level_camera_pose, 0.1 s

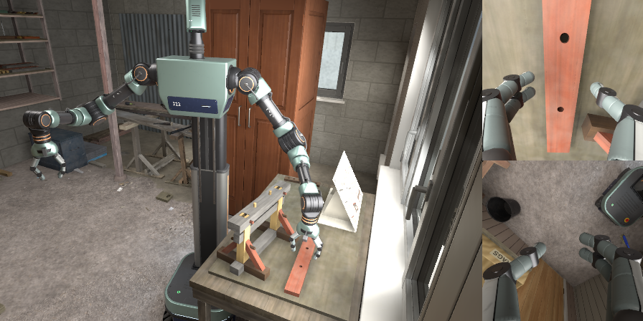R -761 586 1142, 0 100 0, 87 0 49, 45, tips 0 -31 146, 12 30 147, -12 30 147. L 287 853 1030, 0 100 0, -92 0 39, 76, tips 0 47 145, 12 -45 147, -12 -46 147. Base. Camera 915, 1 40 92, 100 -3 0
R310646536500600500587500549045t500500500i500500500m500500500 L572713507500600500408500539076t500500500i500500500m500500500 B500500500

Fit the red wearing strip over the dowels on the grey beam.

L572717508500600500408500539070t500496500i500504500m500504500
